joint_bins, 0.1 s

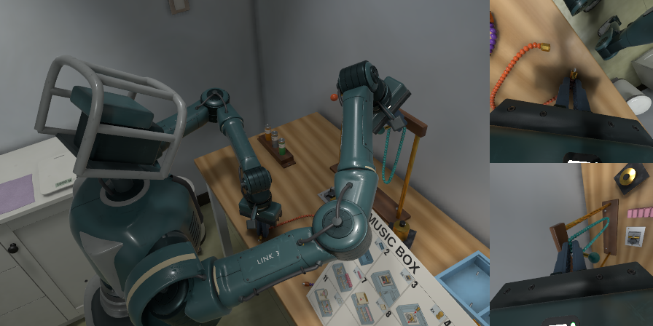R joints 110 20 -79 68 -108 87 -44, 644 -112 1150, 64 0 -77, -77 -1 -64, 6. L joints 93 20 -104 117 -94 77 -47, 330 23 813, 0 0 -100, -59 81 0, 9. Torso joints 304. Base. Camera 60 -622 1690, 27 71 -65, 89 -44 -11

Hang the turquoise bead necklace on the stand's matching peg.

128 128 128 128 128 128 128 0 128 128 128 129 128 128 129 22 128 128 128 128
